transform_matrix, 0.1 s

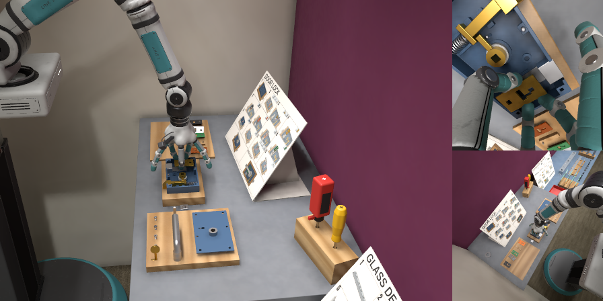R 533 -27 885, 0 7 -100, 3 100 7, 31, tips 0 -25 146, 89 -29 145, 13 19 146, -13 19 145, -89 -29 145. Base. Camera 452 -1350 1713, 15 85 -51, 99 -16 2
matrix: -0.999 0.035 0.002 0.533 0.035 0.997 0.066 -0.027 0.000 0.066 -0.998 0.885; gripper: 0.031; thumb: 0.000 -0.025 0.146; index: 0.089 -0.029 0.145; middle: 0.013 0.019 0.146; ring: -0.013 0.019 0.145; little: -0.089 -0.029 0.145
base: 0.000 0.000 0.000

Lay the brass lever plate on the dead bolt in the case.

matrix: -0.999 0.034 0.008 0.533 0.035 0.998 0.055 -0.028 -0.006 0.056 -0.998 0.884; gripper: 0.016; thumb: 0.000 -0.002 0.133; middle: 0.012 0.001 0.138; ring: -0.012 0.002 0.138
